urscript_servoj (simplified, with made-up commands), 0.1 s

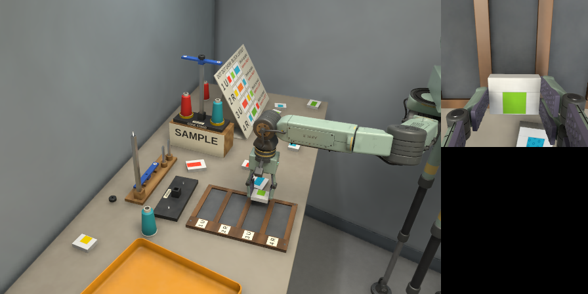R joints -75 106 96 88 73 85 -98, 706 288 59, 0 0 -100, 100 -6 0, 54. Torso joints 591. Base. Camera 595 1288 859, 20 -82 -54, -97 -26 3
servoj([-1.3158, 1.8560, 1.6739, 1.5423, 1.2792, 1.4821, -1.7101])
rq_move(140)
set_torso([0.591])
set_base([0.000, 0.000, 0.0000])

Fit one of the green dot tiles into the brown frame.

servoj([-1.3162, 1.8514, 1.6785, 1.5480, 1.2842, 1.4749, -1.7098])
rq_move(160)
